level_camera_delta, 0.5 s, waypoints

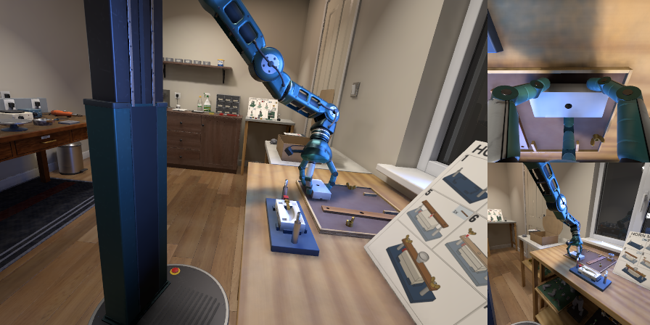R 263 278 727, 8 100 0, 54 -4 84, 70, tips 0 -42 152, 35 20 152, -41 23 152. Base. Camera 309, 3 29 96, 100 -9 0

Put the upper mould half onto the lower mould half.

R505490498501503499484t500507499i492495499m513492498 B500500500
